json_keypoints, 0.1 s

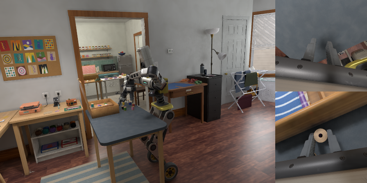R 369 -272 838, 52 -7 -85, -14 -99 0, 29. L 326 144 1012, 0 0 -100, -68 -73 0, 26. Base. Camera 817 1611 1416, -35 -91 -21, -93 37 -7
{"right": {"points": [306.6, -263.5, 939.9, 372.8, -247.7, 838.1, 365.8, -296.5, 837.9]}, "left": {"points": [325.5, 144.8, 1131.6, 310.4, 127.5, 1011.6, 341.3, 161.0, 1011.5]}, "base": [0.0, 0.0, 0.000]}

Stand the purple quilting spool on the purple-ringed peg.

{"right": {"points": [306.0, -265.0, 952.4, 371.6, -253.6, 850.5, 365.9, -293.3, 850.4]}, "base": [0.1, 0.0, 0.000]}
